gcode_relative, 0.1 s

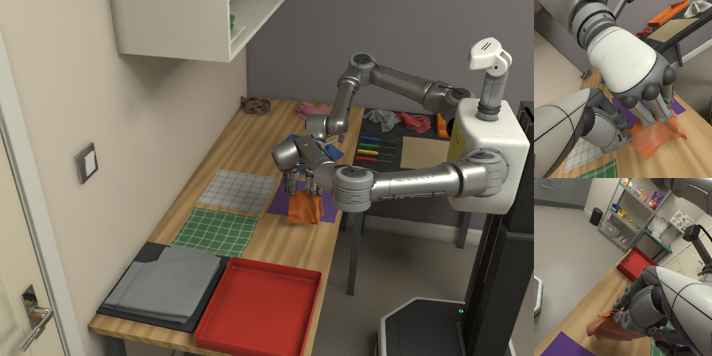R 560 5 158, 0 1 -100, 0 100 1, 0, tips 16 38 134, 25 52 135, 6 51 135, -11 52 131. L 645 7 158, -1 -1 -100, 0 100 -1, 0, tips 17 -40 134, 25 -54 136, 7 -54 135, -11 -52 131. Base. Camera 493 1594 1195, 13 -84 -53, -99 -15 0

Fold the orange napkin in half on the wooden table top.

G4 P0
